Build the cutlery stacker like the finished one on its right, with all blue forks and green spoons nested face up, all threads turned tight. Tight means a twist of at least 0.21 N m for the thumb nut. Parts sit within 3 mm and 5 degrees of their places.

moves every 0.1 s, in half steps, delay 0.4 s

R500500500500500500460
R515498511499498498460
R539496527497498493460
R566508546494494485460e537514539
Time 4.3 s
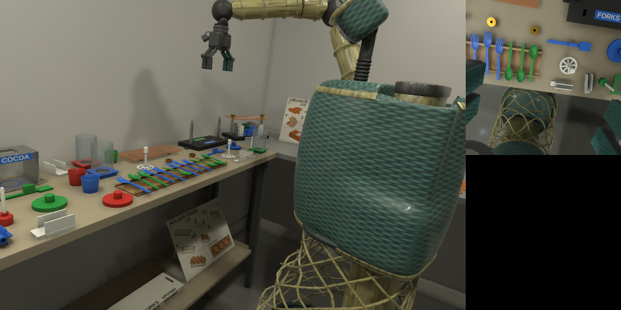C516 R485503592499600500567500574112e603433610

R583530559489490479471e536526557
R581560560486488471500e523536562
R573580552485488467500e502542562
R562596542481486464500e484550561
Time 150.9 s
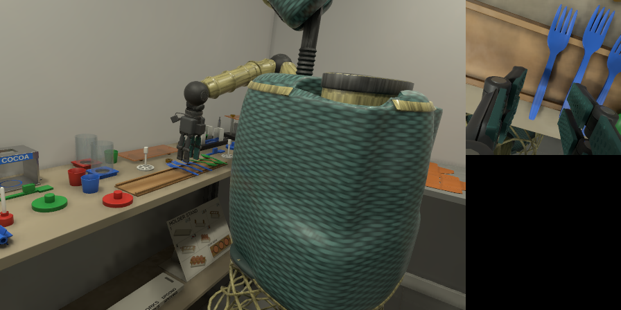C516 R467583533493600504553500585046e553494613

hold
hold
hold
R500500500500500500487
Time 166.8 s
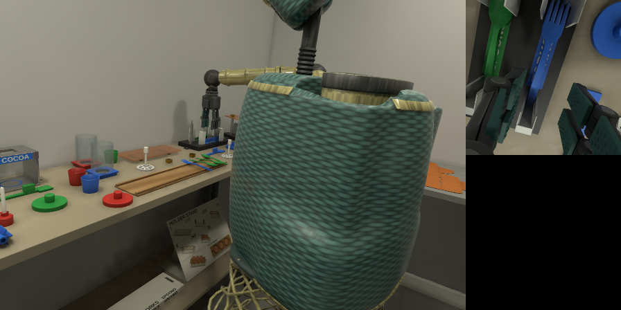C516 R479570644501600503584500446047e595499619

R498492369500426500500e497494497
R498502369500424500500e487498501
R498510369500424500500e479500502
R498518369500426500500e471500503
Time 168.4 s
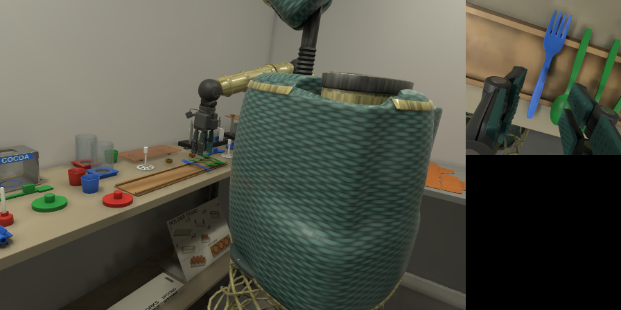C516 R478582551494600504553500584047e576497618

R490546508500502500500
R490552506e482530509
R496544502
R500526500
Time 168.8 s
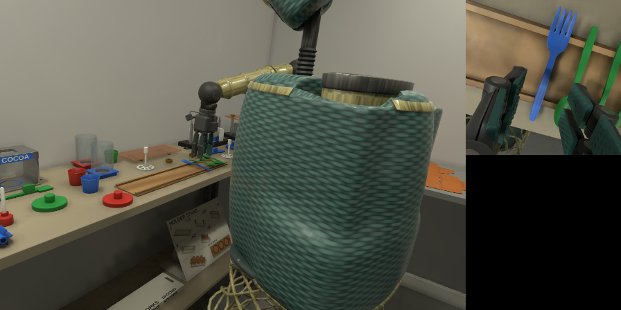C516 R478583551494600504554500584047e575498618

hold
hold
hold
R500500500500500500487
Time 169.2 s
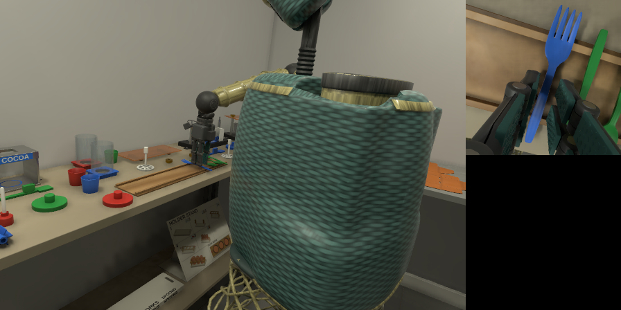C516 R476593552494600504555500584021e572503620

hold
hold
R499500498
hold
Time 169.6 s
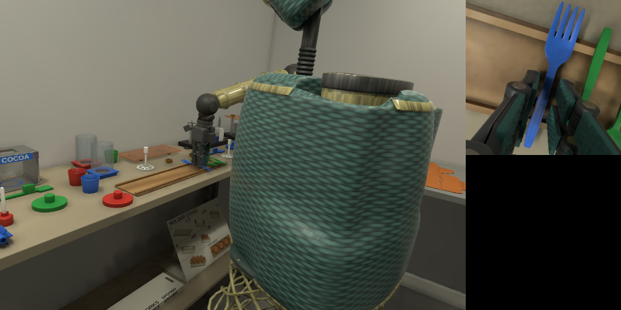C516 R476594552494600504555500584020e571503620

R499500498500500500496
R500500500
hold
R501496502
R499470507
R499442520500504500500e531478496
R501424549498518501500e558478498
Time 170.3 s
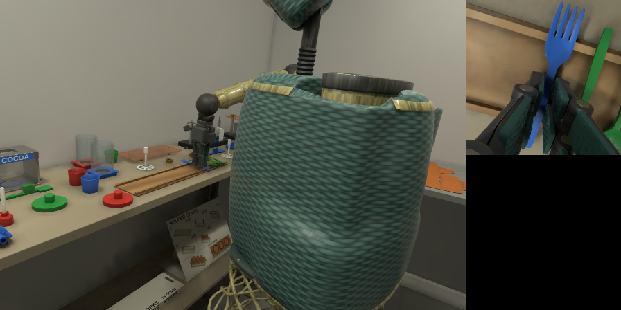C516 R476594552494600504555500584011e571503620

R503420581494534500500e575482498
R503426602492548501500e579488498
R502436611492556501500e572494497
R502448616491562499500e561498497
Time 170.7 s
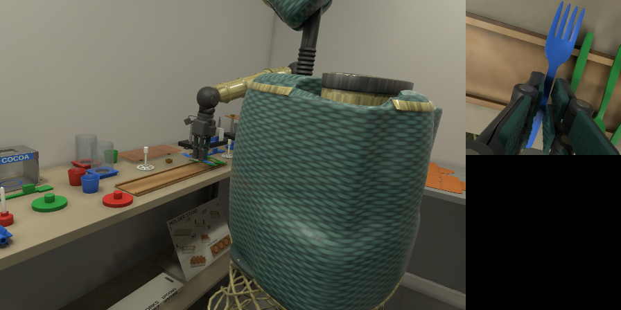C516 R476585555494600504557500582011e575500619

R503458618491564499500e550502497
R502468622493564499500e538504497
R504476626492566497500e530504499
R502482627492568497500e522504500
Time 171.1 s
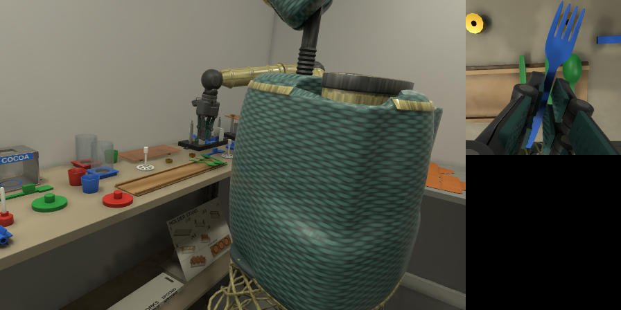C516 R477570578493600499583506556011e591498619

R501490625492566497500e511504500
R502498627492564497500e503506501
R503506628491560495500e495510504
R501516625493556494500e488516507
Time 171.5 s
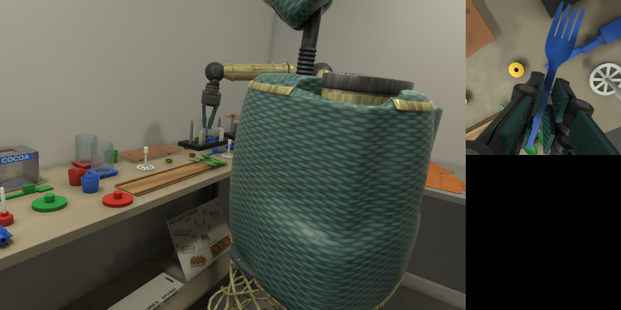C516 R478563605493600495599507509011e601499618

R500524617496548495500
R499530593497532497500
R499526567500514500500
R500518532502504499500
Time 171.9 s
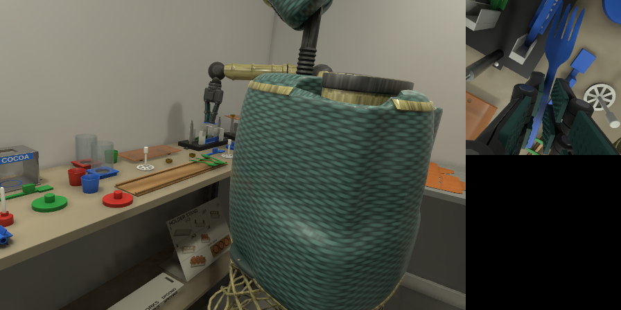C516 R479563633493599490593502462011e602501619

R499508509
R497500499
hold
hold
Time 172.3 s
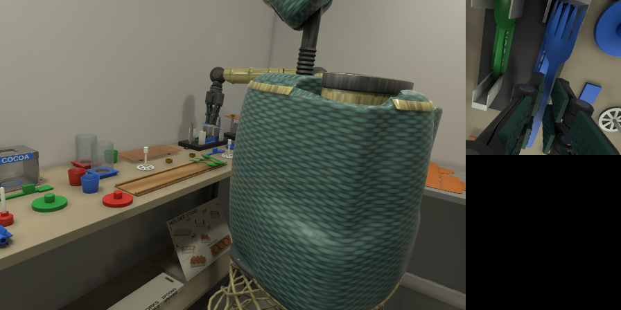C516 R480569651493599488583500444011e598504620

hold
R499526498e500514504
R499552498502500499500e503526507
R499564498506500498500
R498558496510500494500
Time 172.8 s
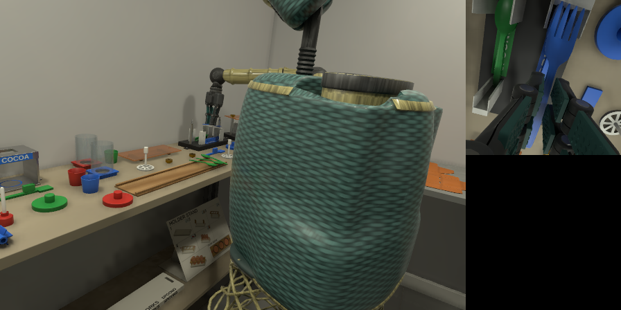C516 R480569652493599489583500444011e597504620

R498550494515500489500
R496542495519500488500
R497526497514500492500e485498500
hold
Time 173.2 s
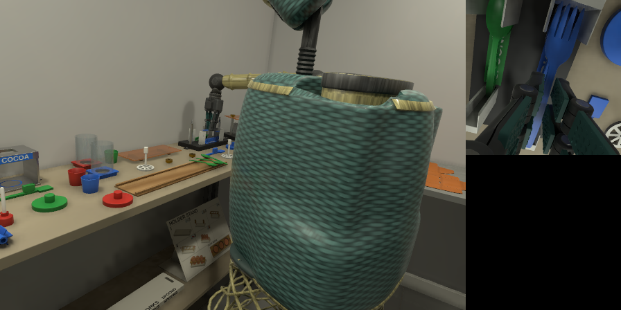C516 R480578652494599491583500444011e597507621

hold
R502500499500500500500
R499500498
R499500498500500500535
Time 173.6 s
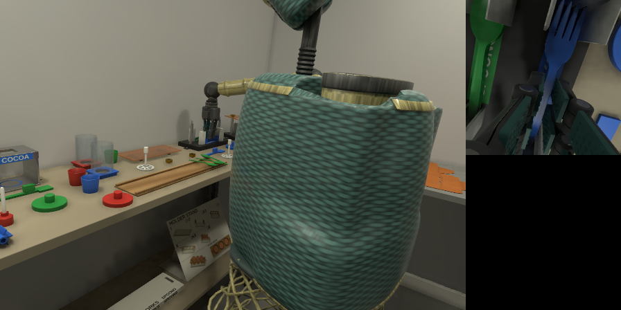C516 R479587651501600502583500444011e593506621

hold
hold
hold
hold
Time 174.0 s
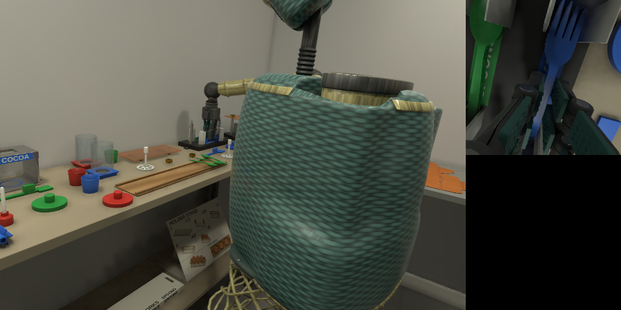C516 R479587651501600502583500444011e593507621

hold
hold
hold
R499494498
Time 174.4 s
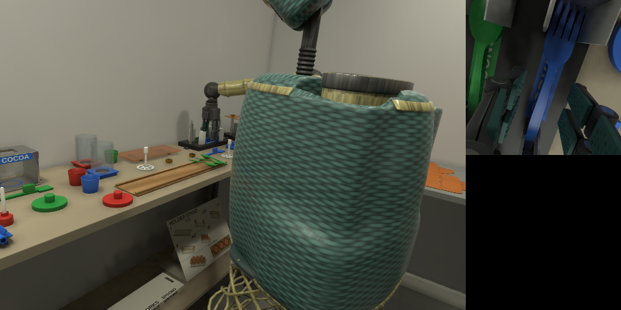C516 R479587651501600502583500444046e593507621

R499470498
R500442496
R502420473e511468489
R504412446499496498500e516464487
R508426419498480496500e521468487
R509446399498462496500e521474489
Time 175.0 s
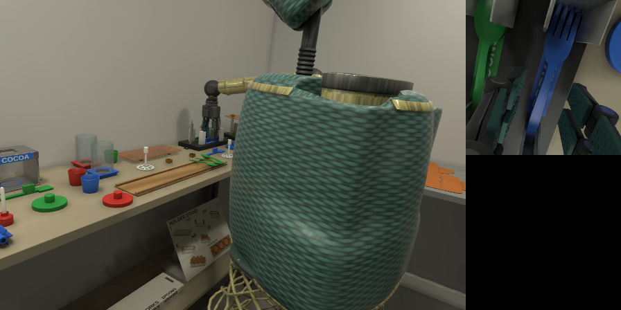C516 R479583651501600502583500444046e593505621

R508464389497446497500e516484491
R511476383494436496500e510488494
R511486379491430495500e506494498
R511492379491428495500e498500501
